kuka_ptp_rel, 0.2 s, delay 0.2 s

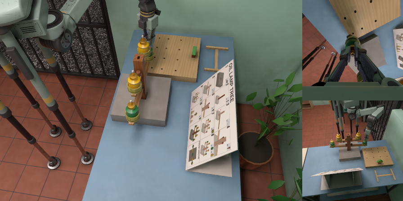R joints -57 105 74 112 66 95 -100, 644 -34 220, -3 -9 -100, 65 -76 5, 9. Torso joints 618. Base. Camera 518 -952 1033, 8 57 -82, 98 -18 -4

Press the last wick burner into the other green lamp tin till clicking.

PTP_REL {A1 0.95, A2 0.59, A3 -1.17, A4 -0.21, A5 -0.03, A6 1.66, A7 -1.15}
GRIP(0.0)
SET_torso({t1 2.1})
